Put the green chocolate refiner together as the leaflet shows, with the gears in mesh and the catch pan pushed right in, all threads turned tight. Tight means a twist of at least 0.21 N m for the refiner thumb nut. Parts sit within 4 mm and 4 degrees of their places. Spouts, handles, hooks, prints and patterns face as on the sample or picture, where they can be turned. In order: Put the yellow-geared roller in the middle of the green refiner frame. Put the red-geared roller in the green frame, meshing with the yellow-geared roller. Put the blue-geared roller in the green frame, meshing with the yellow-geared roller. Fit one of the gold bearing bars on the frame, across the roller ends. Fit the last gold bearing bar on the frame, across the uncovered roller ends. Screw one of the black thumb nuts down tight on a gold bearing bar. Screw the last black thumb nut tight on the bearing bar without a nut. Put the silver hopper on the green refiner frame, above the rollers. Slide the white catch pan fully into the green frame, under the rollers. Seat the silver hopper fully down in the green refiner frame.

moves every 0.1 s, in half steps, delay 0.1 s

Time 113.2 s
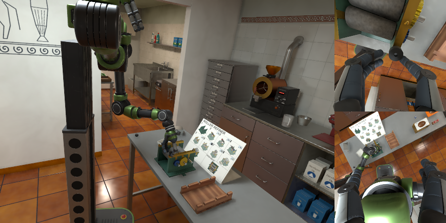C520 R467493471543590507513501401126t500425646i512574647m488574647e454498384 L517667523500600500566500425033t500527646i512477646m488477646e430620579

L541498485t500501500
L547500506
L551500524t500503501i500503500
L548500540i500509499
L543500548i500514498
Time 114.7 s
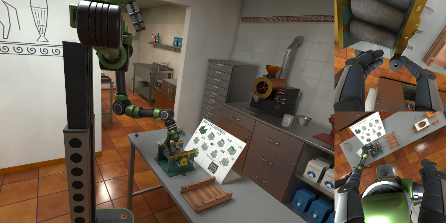C520 R469493472542590506513501401126t500425646i512574647m488574647e453498384 L522667528502600501568499427036t500530647i512477646m488476647e431620579

L504498454t500491498
L535496479t500497499
L550500508t500501500
L555502529
L548502540t500502501i500507500
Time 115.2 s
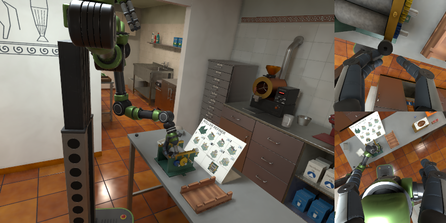C520 R464493469543590507513501401126t500425646i512574647m488574647e454498384 L520667518499600500566500425033t500523645i512470647m488476647e436619575

L540500545i500511499
L511502530499502498500i500515498
L496502523502498495500t500498500i500508498m500502500
L491504516t500495500i500501499m500499500
L494504513501502497500t500495500i500498499m500498500
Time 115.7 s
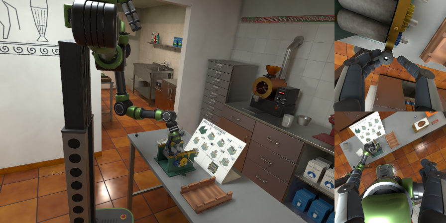C520 R465493470543590507513501401126t500425646i512574647m488574647e455497385 L523667522499600499567500426032t500524646i512473647m488478646e436619576

L498502511t500495500m500496501
L499500509500506500500i500501500m500499501
Lt500490496i500509498m500508498
L496498499t500481491i500517496m500516495
Lt500473485i500522492m500522491
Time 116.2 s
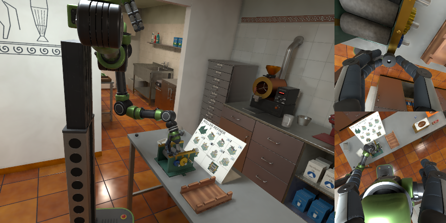C520 R467493471543590506513501401126t500425646i512574647m488574647e455497385 L523668524500600499566500425026t500519646i512474646m488478646e435619577

Lt500470483i500519493m500525490
Li500519493m500526490
Lm500526489
L494496502499506498500i500518493
L494496502499522498500
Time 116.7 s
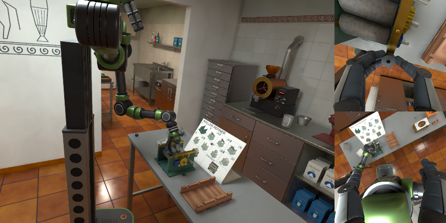C520 R467493471543590507513501401126t500425646i512574647m488574647e454497385 L523668524500600500566500425019t500516644i512481644m488479646e435619577

L494496502500540500500
L494496502500556500500
L494496502500564500500
L494496502497560499500
L492496503497548499500
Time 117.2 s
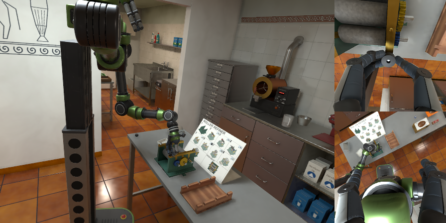C520 R467493470543590507513501401126t500425646i512574647m488574647e454498384 L523668524500600500545500410019t500517644i512481644m488479646e437619576

L492496503497532499500
hold
L495496504500510500500
L495496504
hold
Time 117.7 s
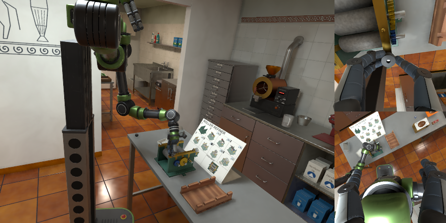C520 R467493471543590507513501401126t500425646i512574647m488574647e454497384 L523668523500600499526499403019t500517644i512481644m488480646e439618576

L497498503500500500500
hold
hold
hold
hold
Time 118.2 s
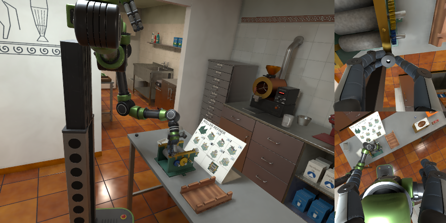C520 R466493471543590507513501401126t500425646i512574647m488574647e454497385 L523668523500600500528500404019t500517644i512481644m488479646e439618576

Lt500485494i500509497m500514496
L495496504500508500500t500501500i500501500m500501500
Lt500501500i500499500m500499500
L495496504t500502500i500498500m500497500
Lt500502500i500497500m500495500
Lt500506500i500494501m500493500
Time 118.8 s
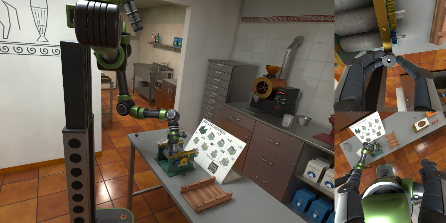C520 R466493471543590507513501401126t500425646i512574647m488574647e455498385 L523668524500600500525500403026t500521645i512479645m488478646e439618576

Lt500508500m500496500
L496498501499502498500i500496501
Lt500503501i500497501
hold
Lm500499500
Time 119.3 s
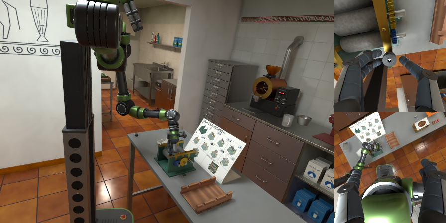C520 R466493471543590507513501401126t500425646i512574647m488574647e455498385 L522668524500600500524500403039t500529645i512473646m488473646e439618576

L498498501
L498488501
L499472503
L493454511500498500500
L485438524501494502500
L471438549499488504500
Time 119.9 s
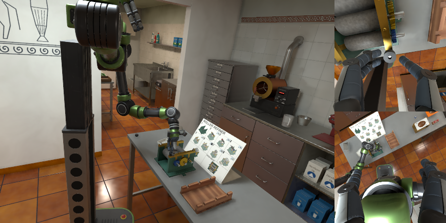C520 R467493471543590507513501401126t500425646i512574647m488574647e455498384 L522663524500600499524499403040t500529646i512473646m488472646e439618576

L455452580498480505500
L441470607498474507500t500501500i500499500
L431482621498470507500
L429492626496470508500
L427498627496470508500
